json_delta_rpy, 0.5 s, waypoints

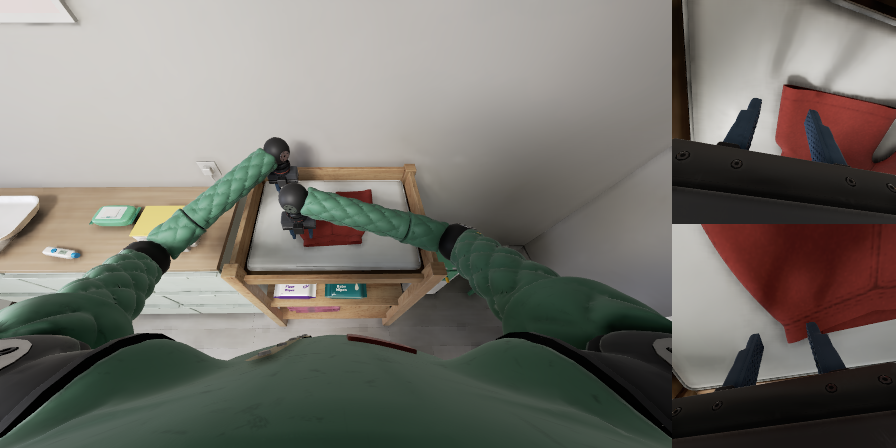R 557 123 949, 0 0 -100, 5 -100 0, 50. L 768 202 948, 0 0 -100, 5 -100 0, 50. Base. Head 0 56. Camera 136 3 1658, 55 0 -83, 0 -100 0

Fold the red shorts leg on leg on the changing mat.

{"right": {"position": {"x": 0.5, "y": -0.4, "z": -30.3}}, "left": {"position": {"x": 0.1, "y": 0.1, "z": -30.0}}}
